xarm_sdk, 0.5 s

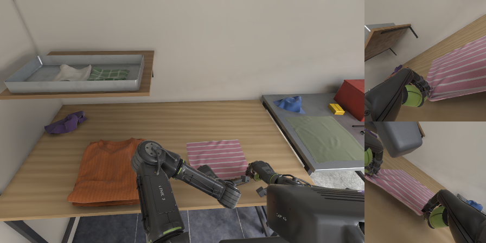R 442 -108 36, 34 17 -92, 91 17 37, 0, tips 9 49 121, 18 54 126, 3 57 126, -13 48 122, -27 50 109. L 439 100 35, 36 11 -93, -83 -41 -37, 0, tips 18 -47 122, 22 -59 127, 5 -52 124, -13 -48 122, -28 -50 109. Base. Camera -46 230 777, 76 -6 -65, -6 -100 1
right.set_servo_cartesian([442.1, -108.2, 36.0, 158.3, -5.6, 103.1])
right.set_gripper_position(0)
right.move_thumb(9.3, 48.5, 120.6)
right.move_index(17.8, 54.0, 125.6)
right.move_middle(3.2, 56.7, 126.5)
right.move_ring(-12.6, 47.9, 121.5)
right.move_little(-27.1, 50.4, 109.1)
left.set_servo_cartesian([438.8, 99.6, 34.5, -158.3, -3.0, -64.9])
left.set_gripper_position(0)
left.move_thumb(17.9, -46.7, 121.7)
left.move_index(22.2, -58.8, 126.7)
left.move_middle(4.6, -51.6, 124.5)
left.move_ring(-12.6, -48.3, 121.8)
left.move_little(-27.9, -50.1, 108.8)
base.move(0.0, 0.0, 0.0)

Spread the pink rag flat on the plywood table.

right.set_servo_cartesian([435.5, -108.4, 28.3, 159.2, -5.1, 103.0])
right.move_thumb(18.3, 68.4, 110.3)
right.move_index(19.4, 36.7, 118.2)
right.move_middle(4.6, 45.4, 121.0)
left.set_servo_cartesian([432.7, 99.9, 26.4, -159.2, -2.4, -64.7])
left.move_thumb(18.6, -68.5, 109.8)
left.move_index(19.7, -37.2, 117.7)
left.move_middle(4.7, -45.6, 121.0)
left.move_ring(-12.6, -48.2, 121.8)
base.move(0.1, 0.0, 0.0)
